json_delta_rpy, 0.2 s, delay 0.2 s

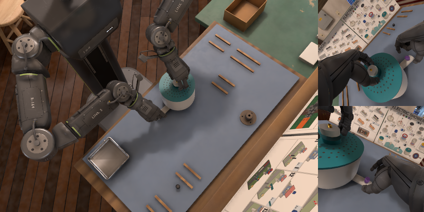R 441 -29 919, 0 34 -94, 100 -1 0, 31, tips 12 10 104, 12 70 105, 6 36 62, -8 34 55, -18 32 50. L 441 78 998, -1 0 -100, -99 12 1, 37, tips 13 -15 104, 20 -64 106, 5 -64 105, -8 -34 56, -18 -33 50. Base. Camera 775 -229 1904, -33 20 -92, 72 69 -11

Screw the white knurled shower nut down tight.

{"right": {"position": {"x": -0.1, "y": -0.8, "z": 0.0}}, "left": {"position": {"x": 0.0, "y": -0.9, "z": 0.4}, "rotation": {"roll": 0.0, "pitch": -0.2, "yaw": 14.2}}}
